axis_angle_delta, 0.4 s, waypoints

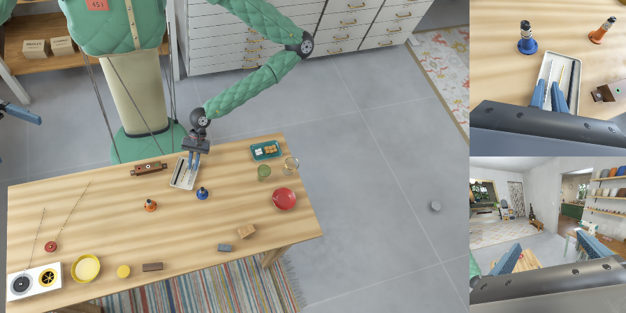R 668 -226 669, 55 83 -7, 82 -52 25, 110. L 507 167 29, 62 -30 -72, -44 -90 0, 14. Camera 1116 52 1292, -43 21 -88, 27 96 9

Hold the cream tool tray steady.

right position: 0.0 0.0 0.0; rotation: -0.43 0.90 -0.09 0.1
left position: 0.0 0.0 -1.5
